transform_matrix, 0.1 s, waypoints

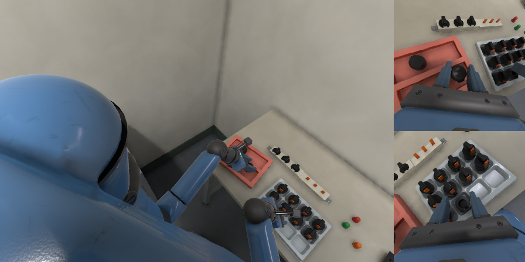R 418 -97 836, 49 -41 -77, -71 -70 -8, 48. L 523 92 854, 50 -52 -69, -65 -75 9, 38. Base. Camera 89 46 1603, 47 37 -80, 62 -78 0
right matrix: 0.502 -0.713 0.491 0.418 -0.587 -0.697 -0.412 -0.097 0.636 -0.081 -0.768 0.836; gripper: 0.048
left matrix: 0.572 -0.650 0.501 0.523 -0.404 -0.754 -0.518 0.092 0.714 0.094 -0.694 0.854; gripper: 0.038
base: 0.000 0.000 0.000

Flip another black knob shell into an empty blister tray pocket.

right matrix: 0.490 -0.698 0.523 0.418 -0.647 -0.693 -0.319 -0.096 0.584 -0.182 -0.791 0.845
left matrix: 0.616 -0.623 0.481 0.516 -0.311 -0.754 -0.579 0.085 0.724 0.207 -0.658 0.869; gripper: 0.033
